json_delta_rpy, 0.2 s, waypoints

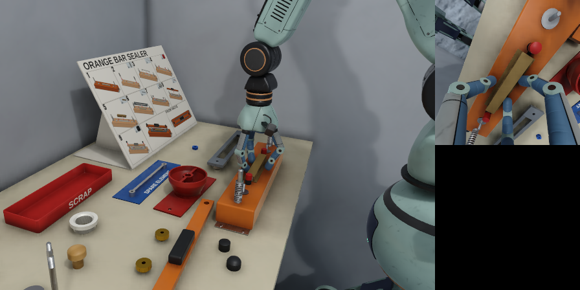R 324 -2 68, -6 -1 -100, 98 16 -6, 45, tips 0 -31 146, 26 15 147, -26 15 146. Base. Camera 51 748 437, 42 -82 -38, -88 -48 7

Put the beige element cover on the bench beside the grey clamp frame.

{"arm": {"position": {"x": -0.2, "y": 0.0, "z": 0.2}, "grip": 0.30, "thumb": {"thumb_x": 0.0, "thumb_y": 1.6, "thumb_z": -0.2}, "index": {"index_x": -0.5, "index_y": 0.1, "index_z": -0.2}, "middle": {"middle_x": 1.1, "middle_y": -0.7, "middle_z": 0.7}}, "base": {"forward": -0.1, "left": 0.0, "turn_left": 0.0}}
